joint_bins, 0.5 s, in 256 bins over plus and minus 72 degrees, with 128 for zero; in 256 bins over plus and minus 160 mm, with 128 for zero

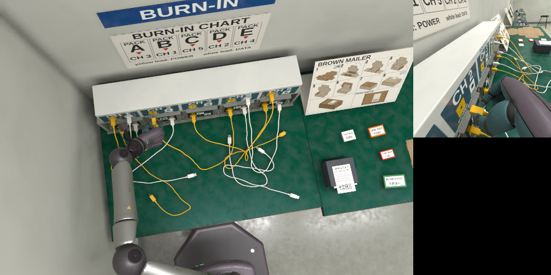R joints -57 71 -56 66 -1 48 139, 713 177 202, 64 -1 -77, -1 -100 0, 3, tips 16 34 124, 16 59 125, 7 45 63, -10 43 56, -22 42 51. Torso joints 698. Base. Camera 363 34 1581, 18 -4 -98, -17 -99 0

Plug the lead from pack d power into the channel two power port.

132 130 129 121 129 131 127 0 128 128 128 128 128 128 128 128 128 128 128 128 128 128 128 128 128 128 128
